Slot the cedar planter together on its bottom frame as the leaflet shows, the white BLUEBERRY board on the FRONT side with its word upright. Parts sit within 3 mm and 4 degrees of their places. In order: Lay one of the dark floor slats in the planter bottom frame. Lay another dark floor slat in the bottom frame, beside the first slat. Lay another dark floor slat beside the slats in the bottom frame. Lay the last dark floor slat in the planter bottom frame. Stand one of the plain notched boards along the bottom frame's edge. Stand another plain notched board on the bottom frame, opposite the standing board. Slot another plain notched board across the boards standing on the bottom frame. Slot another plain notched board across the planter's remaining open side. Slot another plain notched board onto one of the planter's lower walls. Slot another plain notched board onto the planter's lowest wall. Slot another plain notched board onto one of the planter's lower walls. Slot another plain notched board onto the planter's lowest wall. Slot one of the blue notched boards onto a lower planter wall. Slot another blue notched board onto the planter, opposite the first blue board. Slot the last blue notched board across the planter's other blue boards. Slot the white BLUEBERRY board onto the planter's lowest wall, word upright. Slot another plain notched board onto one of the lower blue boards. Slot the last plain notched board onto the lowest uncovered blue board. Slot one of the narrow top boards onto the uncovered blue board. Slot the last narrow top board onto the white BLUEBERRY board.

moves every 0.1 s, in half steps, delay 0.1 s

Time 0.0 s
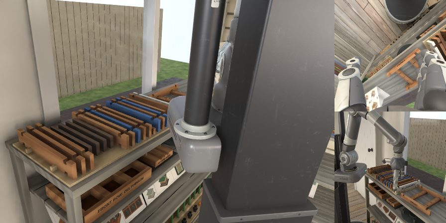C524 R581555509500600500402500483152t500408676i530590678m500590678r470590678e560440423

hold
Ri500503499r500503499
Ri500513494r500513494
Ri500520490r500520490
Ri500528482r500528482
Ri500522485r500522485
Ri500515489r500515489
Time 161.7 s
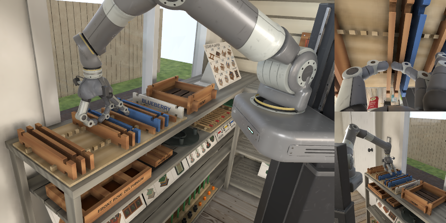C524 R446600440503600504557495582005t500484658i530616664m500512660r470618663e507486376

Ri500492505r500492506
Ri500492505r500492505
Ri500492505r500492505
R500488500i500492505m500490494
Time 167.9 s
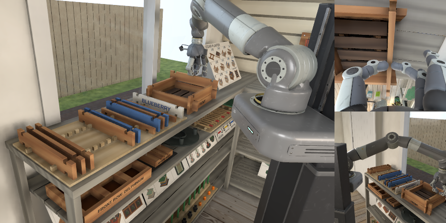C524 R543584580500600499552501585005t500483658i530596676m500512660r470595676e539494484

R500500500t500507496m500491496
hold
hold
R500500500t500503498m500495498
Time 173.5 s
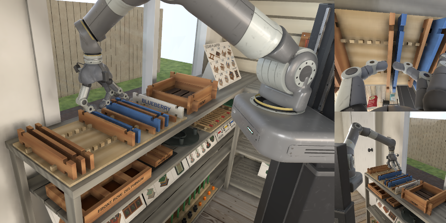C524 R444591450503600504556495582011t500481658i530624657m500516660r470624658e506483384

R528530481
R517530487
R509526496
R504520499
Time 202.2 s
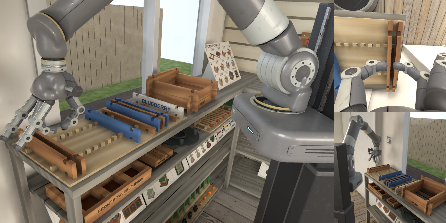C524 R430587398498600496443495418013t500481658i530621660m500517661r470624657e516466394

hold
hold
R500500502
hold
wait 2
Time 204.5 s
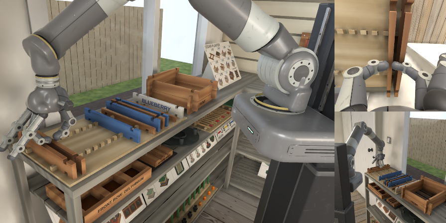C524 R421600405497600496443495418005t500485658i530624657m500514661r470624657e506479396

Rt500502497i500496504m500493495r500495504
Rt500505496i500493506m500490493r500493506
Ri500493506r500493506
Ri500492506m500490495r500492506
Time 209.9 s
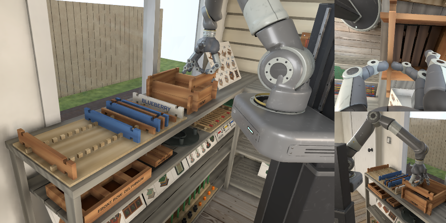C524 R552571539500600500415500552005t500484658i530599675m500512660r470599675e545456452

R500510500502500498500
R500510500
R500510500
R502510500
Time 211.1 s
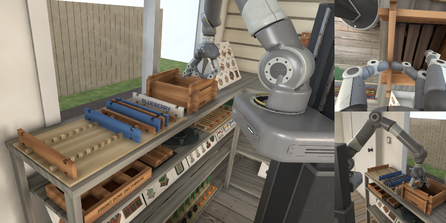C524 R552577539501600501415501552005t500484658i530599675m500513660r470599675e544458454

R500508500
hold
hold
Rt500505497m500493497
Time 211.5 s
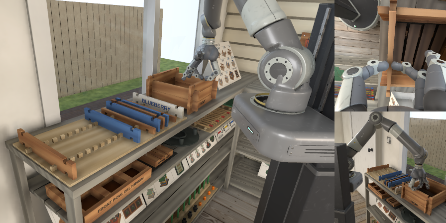C524 R552579539501600501415500552006t500484658i530599675m500513661r470599675e544459454

Rt500502499m500497499
Rt500499500m500501500
Rt500498500m500502500
Rt500496500m500504500
Rt500497500i500505497m500504500r500505497
Ri500514491r500514491
Ri500515490r500515491
R500496500i500516489r500515490
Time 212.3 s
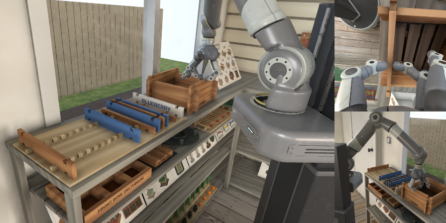C524 R552579539501600501415500552013t500481658i530606671m500517661r470607670e544459454

R500478500t500501500i500514490r500513490e500496492
R498456498i500510492r500507494e503488482
R493436493i500506495r500505496
R483424484500498500500i500503497r500505496
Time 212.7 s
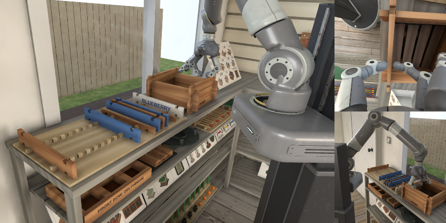C524 R552572539501600501415500552012t500481658i530622659m500517661r470619662e544457452

R463426468498488500500
R444436451498476500500r500504496
R434454440500462500500
R431470436500452502500
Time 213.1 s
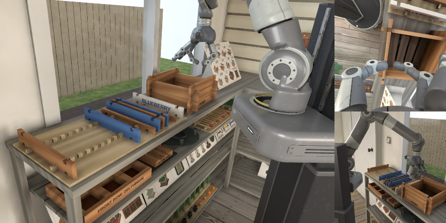C524 R542557531500600501408500540012t500482658i530624657m500517661r470623658e549450441

R425486433498446502500
R422498430498442502500
R420510430498442502500
R424520430500444502500
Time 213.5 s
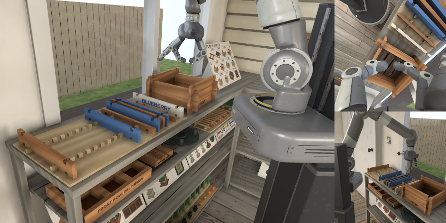C524 R526555515498600501400498498012t500482658i530624657m500517661r470624657e554444431

R425530433500444502500
R427538435497442504500
R429546435497442504500
R433550438497444504500
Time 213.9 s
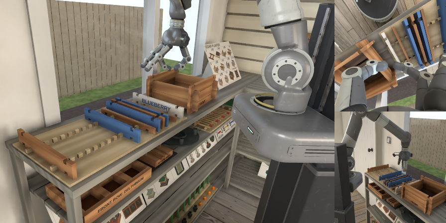C524 R509562500497600499411497455012t500482658i530624657m500517661r470624657e554443427

R438554443498446502500
R442558450498450502500e459518502
R449560456500462502500
R455560459500474502500
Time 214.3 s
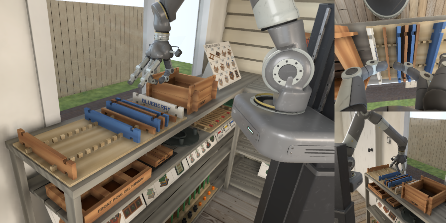C524 R495575488498600496436496424012t500482658i530624657m500517661r470624657e546446427

R467552469500486502500
R479544482500496502500
R490534490
R497526495500500502500
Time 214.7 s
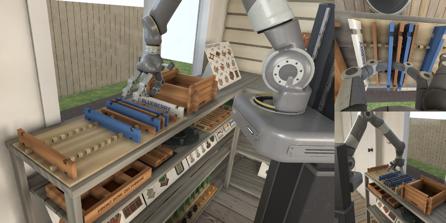C524 R489586482498600496443495418012t500482658i530624657m500517661r470624657e539451429

R500514500
hold
hold
hold
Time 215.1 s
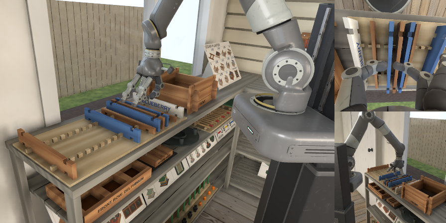C524 R489589482497600495443495418012t500482658i530624657m500517661r470624657e537452430

hold
R486508508
R472518517
R463526525
R462528529
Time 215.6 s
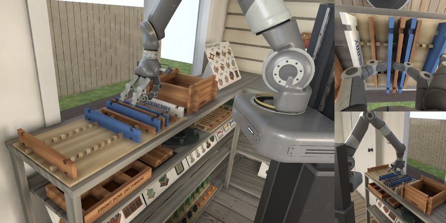C524 R486591484497600495443495418012t500482658i530624657m500517661r470624657e534454431

R472528521
R481530513
R491526506
R498518502
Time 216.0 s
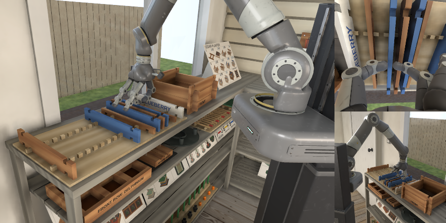C524 R479597489498600495443495418012t500482658i530624657m500517661r470624657e527461436

hold
hold
R500500500
hold
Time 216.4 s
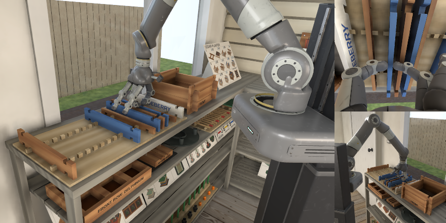C524 R479600489497600495443495418012t500482658i530624657m500517661r470624657e526462437

Rt500504500m500495500
Rt500505500m500494500
hold
Rt500504500
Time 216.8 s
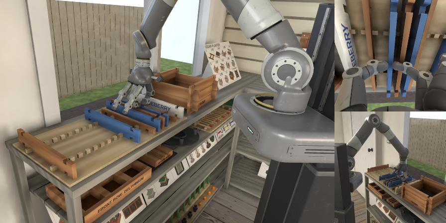C524 R479600489497600495443495418006t500484658i530624657m500514661r470624657e526462437

Rt500500499m500496498
Rt500502497i500495504m500492495r500495504
Rt500504496i500493506m500489493r500493506
Rt500505496i500492506r500492506
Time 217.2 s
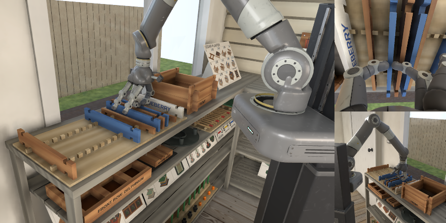C524 R479600489497600496443495418005t500484658i530624658m500513661r470624658e526462437

Rt500506496i500492506m500489494r500492506
Ri500492506r500492506
Ri500492505r500492505
Ri500492505r500492505
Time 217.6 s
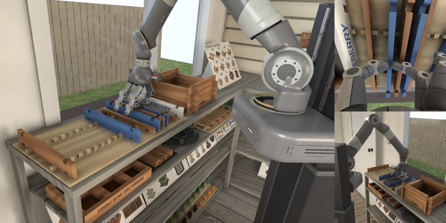C524 R479600489497600496443495418005t500484658i530614665m500513661r470614665e526462437

Ri500492505r500492505
R500496500i500492505r500492505
R500478500i500492504r500492504
R500452500i500491504r500491504
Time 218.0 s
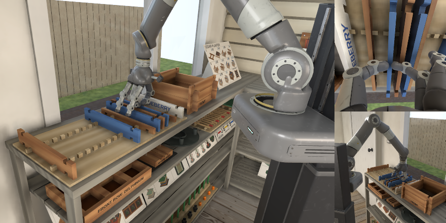C524 R479600489497600495443495418005t500484658i530604671m500513661r470604671e526462437

R502422500
R504400503e538462471
R511392516e541464475
R524394535e543470490
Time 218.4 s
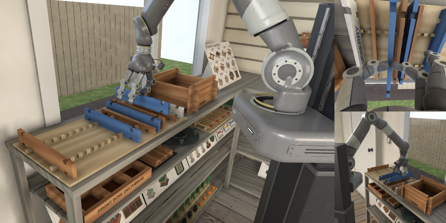C524 R479584489497600496443495418005t500484658i530596675m500513661r470596675e533455432

R539408561
R552426577500498498500
R562444589
R565458594500498498500
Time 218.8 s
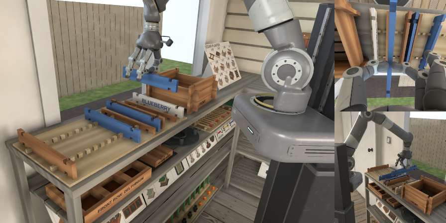C524 R487563501497600496444495417005t500484658i530596675m500513661r470596675e542450433

R567472598502498498500
R568482601503498496500
R570486599502498498500
R570490599502498498500
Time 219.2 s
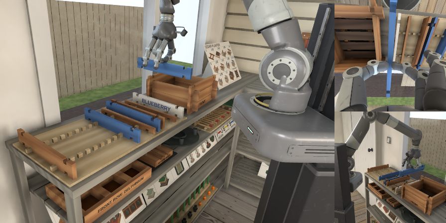C524 R502556523498600497445497416005t500484658i530596675m500513661r470596675e545452442

R570494601502498498500
R568500601502498498500
R570504599504498499500
R570506599e508542565
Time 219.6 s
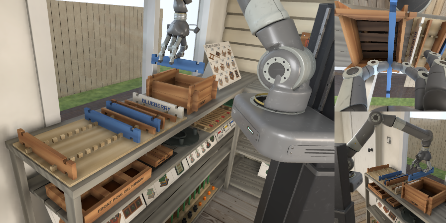C524 R518555545499600498447498415005t500484658i530596675m500513661r470596675e546458456

R569508597502498498500
R563512594502498498500
R557514582e533544563
R550514569504500501500e536540554
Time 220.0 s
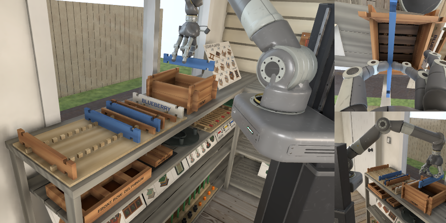C524 R533557567500600499448499415005t500484658i530596675m500513661r470596675e549469472

R537516550e527532540
R524520535e521526528
R511522518e515512517
R503522505e509504506
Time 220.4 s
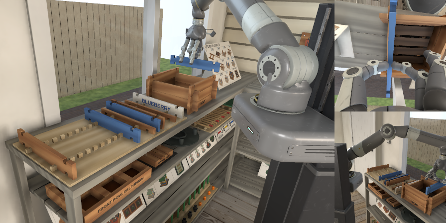C524 R542561579500600500448500414005t500484658i530596675m500513661r470596675e556478482

R498512498
hold
hold
R502498500
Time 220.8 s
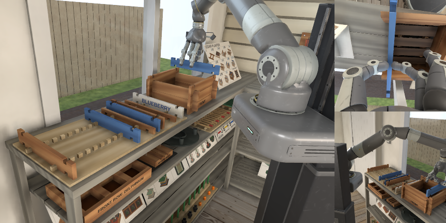C524 R542564579500600500448500415005t500484658i530596675m500513661r470596675e557478483

hold
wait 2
R500502500
R500506500
R502510498
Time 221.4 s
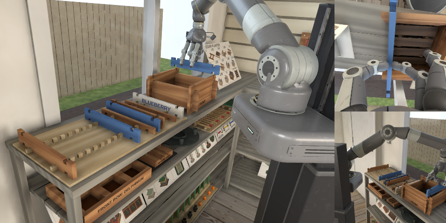C524 R542564579500600500448500415005t500484658i530596675m500513661r470596675e557478483

R502510498
R500510500
R500510500
R500510500500498500500
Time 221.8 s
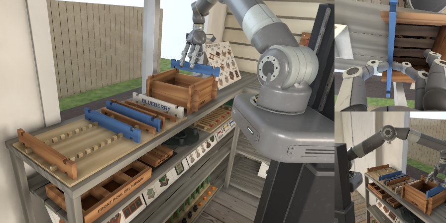C524 R543567579500600500448500415005t500484658i530596675m500513661r470596675e557479483

R500510498
R500510498
R500510500
R500510500
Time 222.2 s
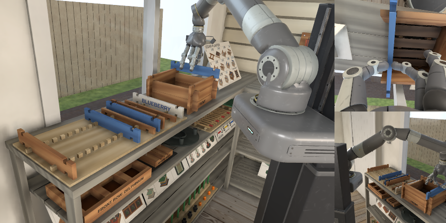C524 R543569579500600500449500414005t500484658i530596675m500513661r470596675e557479483

R500510500
R500512500
R500512498
R500500500
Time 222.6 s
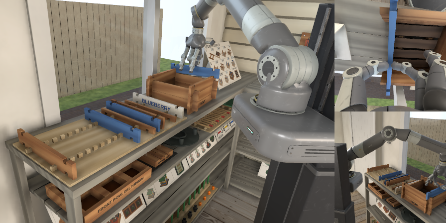C524 R542571579500600500449500414005t500484658i530596675m500513660r470596675e557480484

hold
R502500500
hold
hold
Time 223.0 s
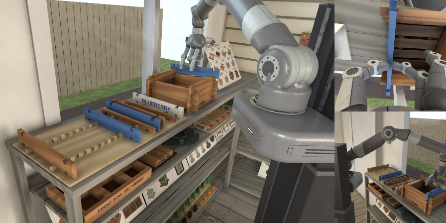C524 R542571579500600500449500414005t500484658i530596675m500513660r470596675e557480484

hold
R502490498
R502480498
R500476500
R500480500
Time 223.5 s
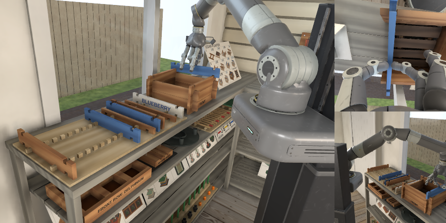C524 R543569579500600500449500414005t500484658i530596675m500513660r470596675e557479483

hold
hold
hold
hold
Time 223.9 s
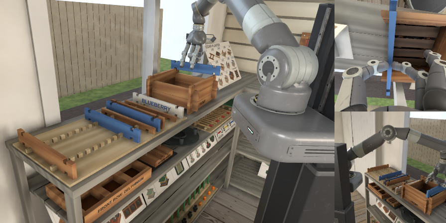C524 R543567579500600500449500414005t500484658i530596675m500513660r470596675e557479483

hold
hold
R498504498500502500500
R496506497
R496506497
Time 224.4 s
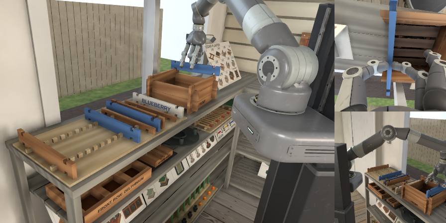C524 R542567579500600500448500415005t500484658i530596675m500513660r470596675e557479483

R498504498
R504502503
R504500503
R498502498
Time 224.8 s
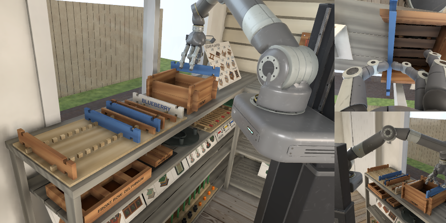C524 R543568579500600500448500415005t500484658i530596675m500513660r470596675e557479483

R497502495
R500502500
hold
R500502498
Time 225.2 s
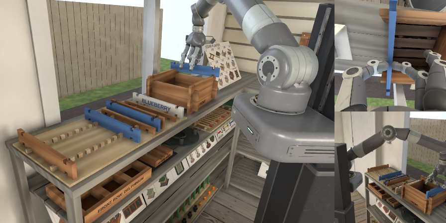C524 R542569579500600500448500415005t500484658i530596675m500513660r470596675e557479483

R498502498
R502502502
hold
R500502498
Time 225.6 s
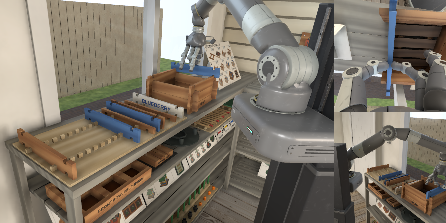C524 R543570579500600500448500415005t500484658i530596675m500513660r470596675e557479484

R499502496502500502500
R500502500
R502502500
R498502498502500502500
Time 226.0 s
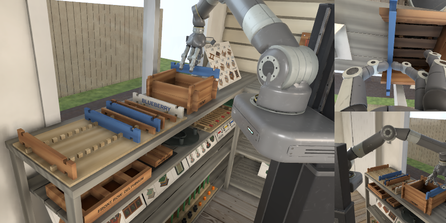C524 R543570579499600501448500415005t500484658i530596675m500512660r470596675e557479483

R499502496
R502500500502500502500
R504504503
R502506500502500502500
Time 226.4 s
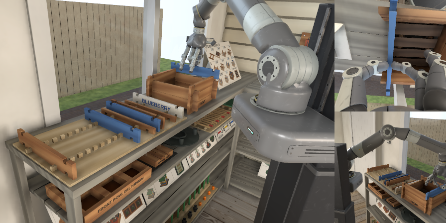C524 R543571579497600502448500415005t500484658i530596675m500512660r470596675e558478483

R500506498
R500506498502500502500
R500506498
R500504500
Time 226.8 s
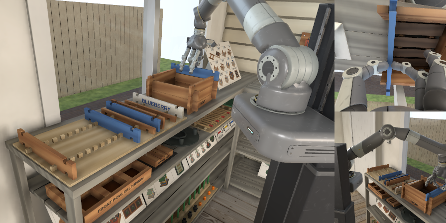C524 R543573579496600503448500415005t500484658i530596675m500512660r470596675e558477483

R500500500
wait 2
Rt500503498m500495497
Rt500500499m500499500
Rt500498500m500502500
Rt500497500m500503500
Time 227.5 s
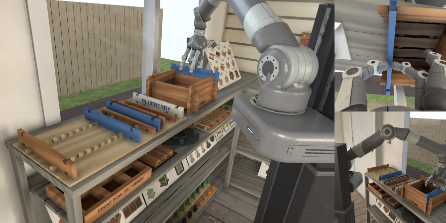C524 R543573579496600503448500415006t500483658i530596675m500512660r470596675e559477483

Rt500497500m500504500
Rt500498500i500512494r500512494
Ri500520489r500520489
Ri500517490r500517490
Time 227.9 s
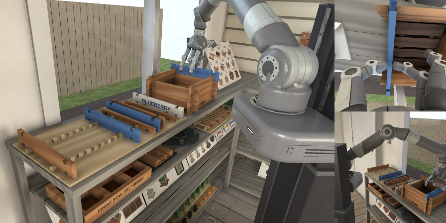C524 R543573579496600503448500415012t500481658i530601673m500516660r470601673e559477483

R500488500i500517488r500517488
R500468498i500511492r500511492
R495440493t500501500i500508494r500508494
R485414483500504500500i500504496r500504496
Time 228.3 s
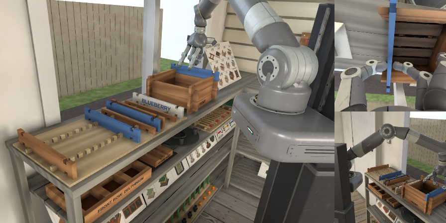C524 R543568579496600503448500415012t500481658i530622660m500516660r470622659e559476482

R474408468500514500500i500502498r500502498
R460420454498530500500
R453438446496544499500
R452456444496552499500
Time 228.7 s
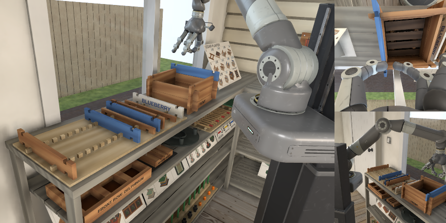C524 R536549571496600504435500424011t500482658i530624657m500516660r470624657e557468474

R452470444498556500500
R452480442498558500500
R450486442496558499500
R450492442496558499500e466484453
